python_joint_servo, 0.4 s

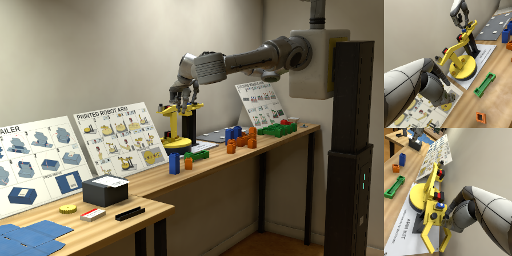R joints 61 30 -48 86 71 -67 -9, 721 -15 234, 0 0 -100, 41 91 0, 3, tips 16 37 134, 17 64 135, 7 48 79, -11 43 70. L joints 28 82 -39 136 54 -56 42, 533 314 252, 0 0 -100, -91 42 0, 12, tips 15 -30 135, 16 -71 136, 6 -47 80, -11 -44 71. Torso joints 814. Base. Camera -759 2057 604, 57 -80 -20, -82 -58 0
right.servo_j([1.072, 0.527, -0.834, 1.502, 1.248, -1.178, -0.157])
right.gripper.move(0.003)
right.move_thumb(0.016, 0.037, 0.134)
right.move_index(0.017, 0.064, 0.135)
right.move_middle(0.007, 0.048, 0.079)
right.move_ring(-0.011, 0.043, 0.070)
left.servo_j([0.489, 1.437, -0.675, 2.370, 0.947, -0.970, 0.724])
left.gripper.move(0.012)
left.move_thumb(0.015, -0.030, 0.135)
left.move_index(0.016, -0.071, 0.136)
left.move_middle(0.006, -0.047, 0.080)
left.move_ring(-0.011, -0.044, 0.071)
torso.move(0.814)
base.move(0.000, 0.000, 0.000)

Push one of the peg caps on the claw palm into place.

right.servo_j([1.067, 0.532, -0.833, 1.515, 1.244, -1.179, -0.150])
right.gripper.move(0.000)
right.move_thumb(0.017, 0.051, 0.130)
right.move_index(0.019, 0.052, 0.130)
right.move_middle(0.007, 0.048, 0.074)
right.move_ring(-0.011, 0.043, 0.065)
left.move_thumb(0.015, -0.031, 0.135)
left.move_index(0.017, -0.071, 0.136)
left.move_middle(0.007, -0.047, 0.080)
left.move_ring(-0.011, -0.044, 0.072)
